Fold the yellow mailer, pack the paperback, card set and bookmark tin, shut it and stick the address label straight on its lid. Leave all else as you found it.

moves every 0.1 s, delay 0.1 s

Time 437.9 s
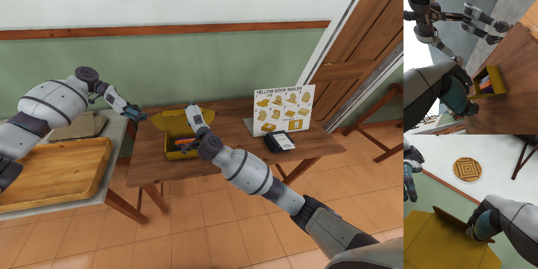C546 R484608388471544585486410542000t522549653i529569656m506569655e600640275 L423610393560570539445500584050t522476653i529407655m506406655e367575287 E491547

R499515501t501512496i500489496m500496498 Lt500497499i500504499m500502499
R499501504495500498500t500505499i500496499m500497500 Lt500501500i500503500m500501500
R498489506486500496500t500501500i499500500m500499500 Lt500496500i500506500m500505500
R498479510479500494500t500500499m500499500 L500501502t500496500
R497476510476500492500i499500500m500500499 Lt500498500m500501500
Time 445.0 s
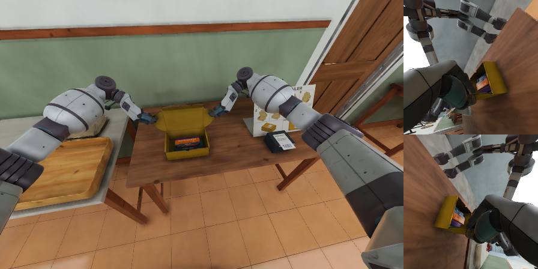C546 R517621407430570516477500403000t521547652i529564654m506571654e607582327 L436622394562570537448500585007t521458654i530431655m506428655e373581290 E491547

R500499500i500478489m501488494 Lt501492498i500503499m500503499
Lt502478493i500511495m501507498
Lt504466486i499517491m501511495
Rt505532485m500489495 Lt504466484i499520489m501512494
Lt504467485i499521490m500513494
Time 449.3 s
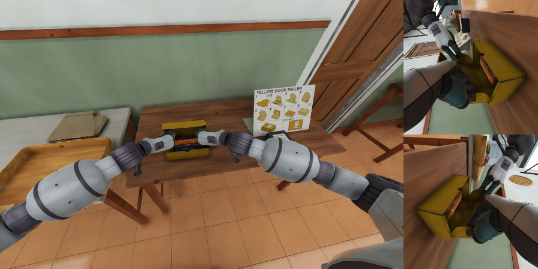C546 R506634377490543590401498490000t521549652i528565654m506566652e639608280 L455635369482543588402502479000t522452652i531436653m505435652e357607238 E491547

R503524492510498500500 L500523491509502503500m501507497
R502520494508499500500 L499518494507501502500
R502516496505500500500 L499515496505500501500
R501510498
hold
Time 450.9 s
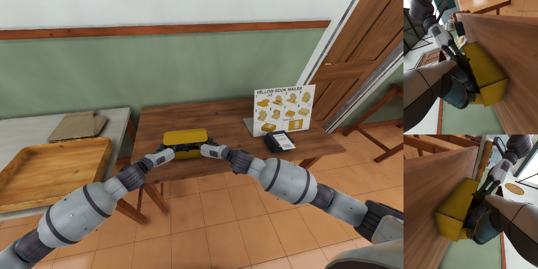C546 R508642374488529595401499488004t519545652i528569654m506570653e638617269 L455643366483528594402502482000t522452652i531436653m506434652e362617227 E491547

Rt502488501i501511500m500510501
Rt501493501m500507501
hold
Rt500501501
R502499489i501501500
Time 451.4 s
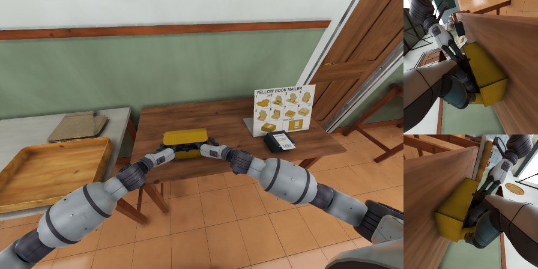C546 R508642374488529595401499488024t521535653i529580654m506580654e638617269 L455643366483529594402502481000t522452652i531436653m506434652e362617227 E491547

R506497472
R518494465495500501500 L500501500
R534489471488501501500 Lt506467485i497523488
R543484487481502502500t500496499i500503500m500504500
R543480499476504504500t500493499i500507500m500508500
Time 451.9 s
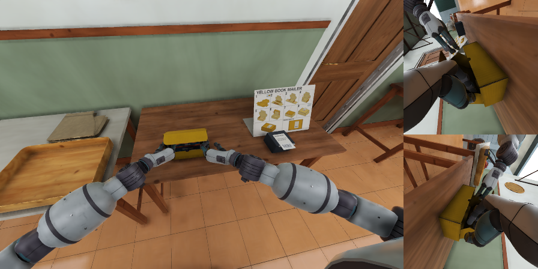C546 R519639361488542590401496489025t521535653i530581654m506580654e651604264 L455643366483528594402502482000t522452652i531436653m506434652e362617227 E491547

R536473508474507507500t500490500i500510501m500511501
R521465509475512511500t500489500i500511500m500511500
R506458508477517514500t500491500i500509500m500508500
R495453508479520515500i500505500
R489453509480521515500e486510521
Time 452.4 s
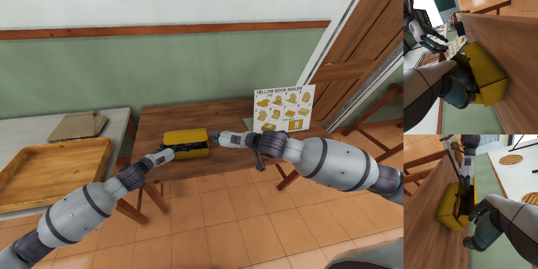C546 R528623364494574567404477516052t521522653i530595655m505594654e658587271 L455643366483529594402502481000t522452652i531436653m506434652e362617227 E491547

R483459509480521515500e479518526
R477467508480521514500
R471477508481523509500
R465487509481525504500
R459496509481526502500
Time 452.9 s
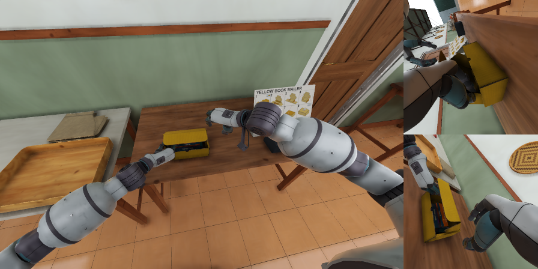C546 R517609366499592539425473560053t521521653i530595655m505595654e638601289 L455643366483529594402502481000t522452652i531436653m506434652e362617227 E491547

R455501509482525501500
R453505508482525501500 Lt507467485i498523488
R452506509481526501500
R451508509481526501500
R452509509481526500500e420506532
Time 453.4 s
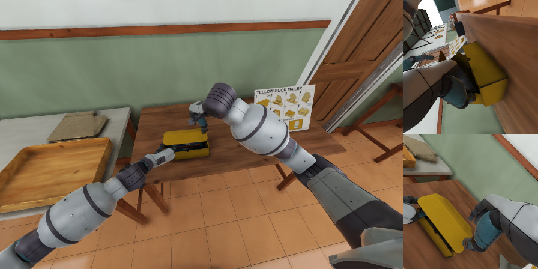C546 R494610369505600505460498592053t521521653i530595655m505595654e598613312 L455643366482529594402502481000t521452652i529435653m506434652e362617227 E491547

R457513506482524500500e430504523
R465517503485520500500e452498516
R480523498491512500500e482497507
R492524495e501500499
R500521493
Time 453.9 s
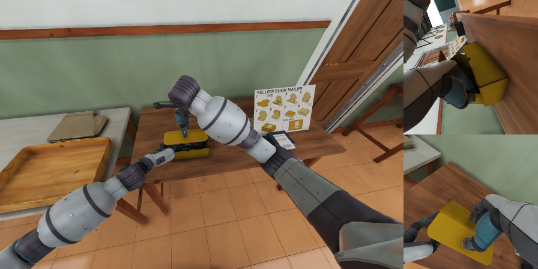C546 R480619368503598482487519597053t521521653i530595655m505595654e579614318 L455643366483529594402502481000t521452652i529435653m506434653e362617227 E491547

R501514494
R501508497501500500500
R500506498m500500501
hold
hold
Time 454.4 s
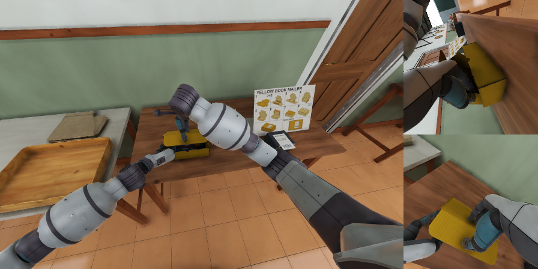C546 R479622367503599484487516598054t521521653i530595655m505595654e580615317 L455644366483529594402502481000t522452652i529435653m506434652e362617227 E491547

Lt505478491i500515493m500504498
Rm501501502 Lt501495499i500504499m500501500
Lt500501500i500499500m500499500
hold
Li500499500m500499500
Lt499500499i500499500m500499500
Lt499502499i500496500m500496500
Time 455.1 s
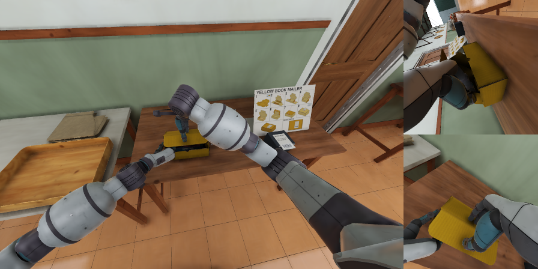C546 R479622367503599483487517598054t521521653i530595655m506595655e580615317 L455643366483529594402502481002t522455653i529434654m506433653e362616227 E491547

Lt499507500i500491501m500491501
Rm499500500 Lt499510500i500488501m500489501
Lt499508501i500490501
Lt500503500m500495501
hold
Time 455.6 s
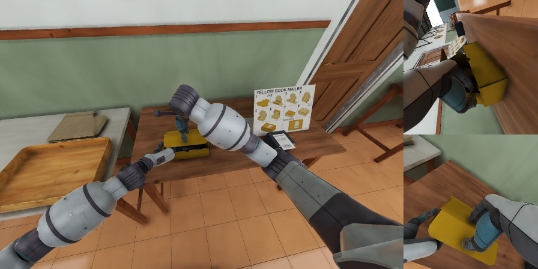C546 R479623367503599483487517598054t521521653i530595655m506596655e580615316 L455643366483529594402502481023t521465653i529422655m506421654e362616227 E491547

L500500495
L501498478
L496494463498500499500t500500501
L479489460491500496500
Rm500500499 L464487471484500494500t500503500i500497500m500497500
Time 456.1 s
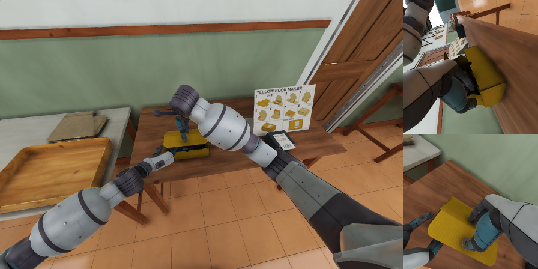C546 R479623366503598483487517598054t521521653i530595655m506596655e580616316 L454642356483532593402502481024t521464653i529420655m506420654e356611218 E491547

R500501500 L461489490481500493500t500506500i500493500m500493500e458432507
L466493504480500493500t500509500i500490500m500490500e469441516
L469493510481500493500t500511500i500489500m500489500e478450519
L475493517482500495500t500508500m500493500e485460524
L484495523483501497500e495475531
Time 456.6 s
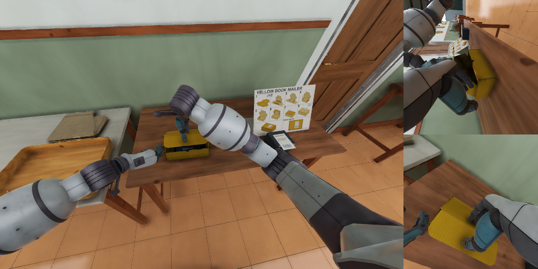C546 R480623366503598483487517598054t521521653i530595655m506595654e580616316 L437638352488561579402507480045t521474653i529409655m506409654e341583224 E491547

L491495529484502498500e502488536
Rm501499501 L493496530484502499500e506498535
L492498538480502499500e515512543
L491496552475502498500e526519561
L495496561470503497500
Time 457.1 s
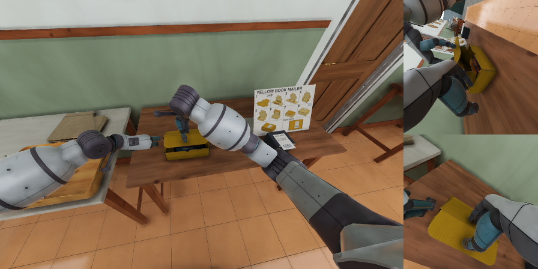C546 R480623367503599483487517598054t521521653i530595655m506595655e580616317 L432638368492582557402504481050t521477653i529407655m506407654e347584246 E491547

L502498562469503497500
Rm499500500 L512499558471504498500
L526505552475505499500
L539509548479506499500
L549513542482506499500
